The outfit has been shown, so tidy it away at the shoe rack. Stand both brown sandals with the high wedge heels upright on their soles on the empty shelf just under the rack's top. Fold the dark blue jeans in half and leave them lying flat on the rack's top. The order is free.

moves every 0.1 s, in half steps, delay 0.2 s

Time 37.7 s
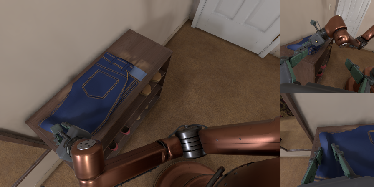C563 R422645283433563539542489590035e546635273 L448626231534527590592512462138e484618104

R504506505498500499490
R504496505496500499490
R507482507492500501490
R507464510488502503490
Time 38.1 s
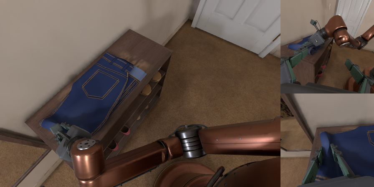C563 R422644283433563539542489590029e546635273 L448626231534527590592512462138e484618104

R509446511485500507490
R507444510486500505490
R505456506489500505492
R503472502493500503493
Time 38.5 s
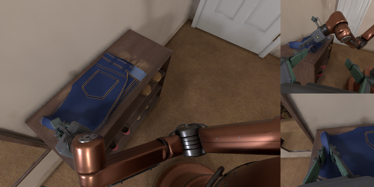C563 R423638285432564535543496590014e546635274 L448626231534527590592512462138e484618104

R500486500499500502494
R500494500500500500495
R500498500500500500495
R501498498499500502495
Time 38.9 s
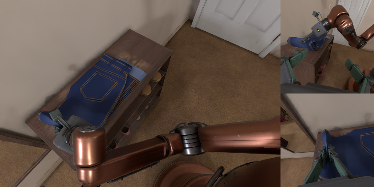C563 R423634286431564533542500591010e545634275 L448626231534527590592512462138e484618104

hold
hold
R500498500500500500500
R502494504499500502500
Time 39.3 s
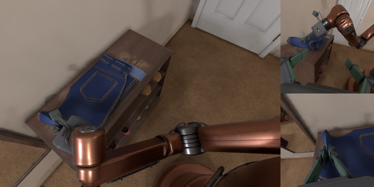C563 R423634286431564533542500591010e546634275 L448626231534527590592512462138e484618104

R507484510496502502500
R516464522492502504500e503502500
R528440537485504507500
R539420552481504509500
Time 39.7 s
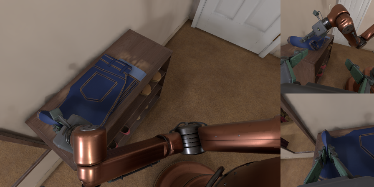C563 R424632287430564532543502590010e546634275 L448626231534527590592511462138e484618104

R546410563477506511500
R550414571477506511500
R553420573476508512500e502498518
R557432578476508512500e507500517
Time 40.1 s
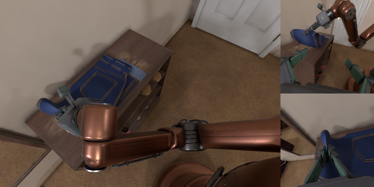C563 R431618297427563526545515588010e546634278 L448626231534527590592512462138e484618104

R561444583475508514500e513504519
R565458588475508514500e520508524
R567470592475508514500e527510524
R568484593475506514500e532512523
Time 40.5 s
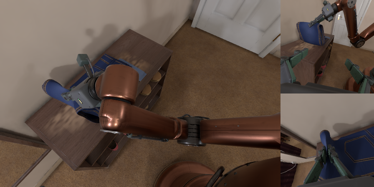C563 R441608311423561520546531583010e548634282 L448626231534527590592511462138e484618104

R567494595475506514500e538514522
R567506595475508514500e542518520
R567518595477508515500e549520518
R570530595478508514500e554522514
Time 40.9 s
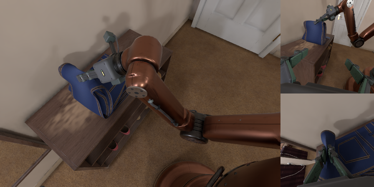C563 R452607327419557515546547575009e554637286 L448626231534527590592512462138e484618104

R570540595478506514500e556522511
R567548592481506513500e557520509
R563554590482506512500e556518511
R560558585485506511500e571516524
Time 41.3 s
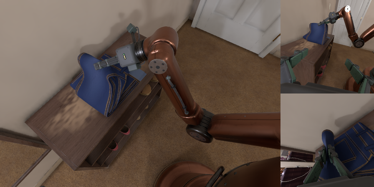C563 R464613343415551511544560567009e563640288 L448626231534527590592512462138e484618104

R559560579487504508500e581514534
R557562575490502507500e580510533
R553564573493502507500e583506535
R548564564494502505500e580502533
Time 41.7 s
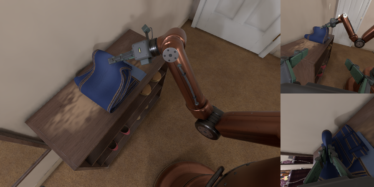C563 R474623357412548509543567561009e576643293 L448626231534527590592512462138e484618104

R541562556495502504500e572500530
R533554543e567496531
R524548532e554494524
R516538519
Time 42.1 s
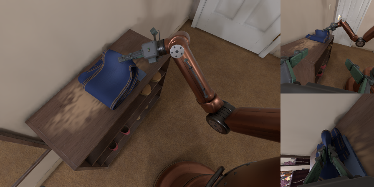C563 R480634367411545508541570558009e589643298 L448626231534527590592512462138e484618104

R510526510
R506516505
hold
hold
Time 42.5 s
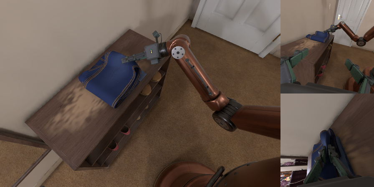C563 R482639369411545508541571558010e593643300 L448626231534527590592512462138e484618104

hold
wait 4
R502500501500498500534
hold
hold
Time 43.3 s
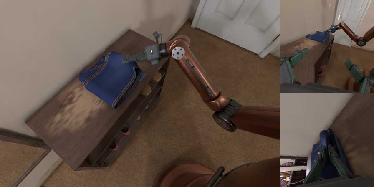C563 R483639369411545508541571558011e594643299 L448626231534527590592512462138e484618104

R498498499
R498498499
hold
hold
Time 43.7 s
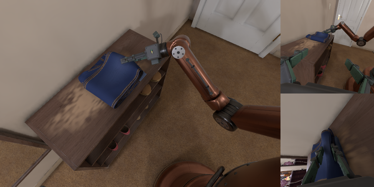C563 R483640370411545507540571558041e594642300 L448626231534527590592512462138e484618104

hold
R503496502
R511492505
R524482515
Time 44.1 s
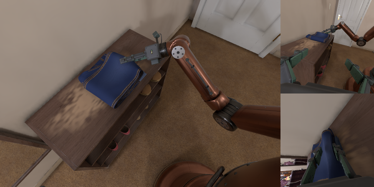C563 R483640370411545507540571558044e594642300 L448626231534527590592512462138e484618104

R542470523
R558456529502500497532e531488525
R571446524507500493500e540488526
R579436510514500491500e549488525
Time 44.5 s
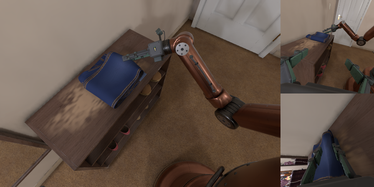C563 R489635373411545507541570558044e597641303 L448626231534527590592512462138e484618104

R588428494523500485500e561486522
R591422479530500479500e566484521
R591418469532500476500e565478522
R581428470531500478500e558478522
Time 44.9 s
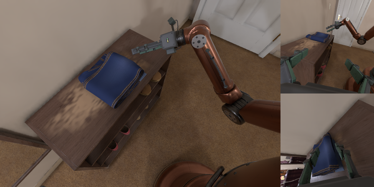C563 R501625374414550512545562564071e604640306 L448626231534527590592511462138e484618104

R563444474524500483500
R540464482515498489500
R520482490
hold
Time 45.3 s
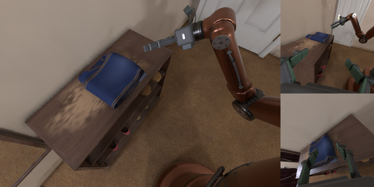C563 R515613369421557522552544573076e615636310 L448626231534527590592512462138e484618104

hold
hold
hold
hold
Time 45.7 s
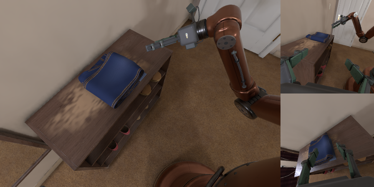C563 R515612368422558522552542574076e616635310 L448626231534527590592512462138e484618104

hold
hold
hold
hold
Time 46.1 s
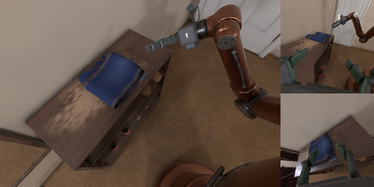C563 R515612368422558522552542574076e616635310 L448626231534527590592512462138e484618104

hold
hold
hold
hold
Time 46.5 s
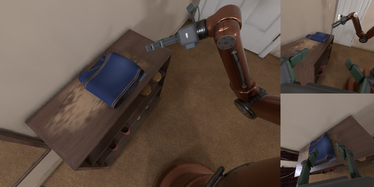C563 R515612368422558522552542574076e616635310 L448626231534527590592512462138e484618104

done
